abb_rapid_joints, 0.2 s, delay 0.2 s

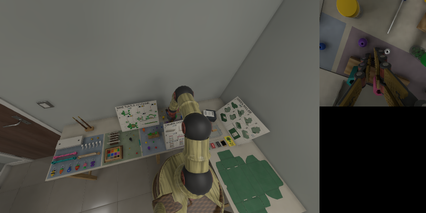R joints 16 45 46 69 -1 21 144, 576 -154 19, -1 0 -100, 36 -93 0, 7. Torso joints 427. Base. Camera 51 164 1111, 58 -20 -79, -33 -94 0
MoveAbsJ [15.8,44.7,46.3,68.6,-0.6,20.5,144.0], vmax, fine, tool0;
g_MoveTo 7.0;
Set_torso [426.7];
Set_base [0.0,0.0,0.0];

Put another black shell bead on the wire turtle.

MoveAbsJ [15.4,40.2,46.4,71.7,-0.6,21.6,143.8], vmax, fine, tool0;
g_MoveTo 4.4;
Set_base [0.3,0.1,0.0];
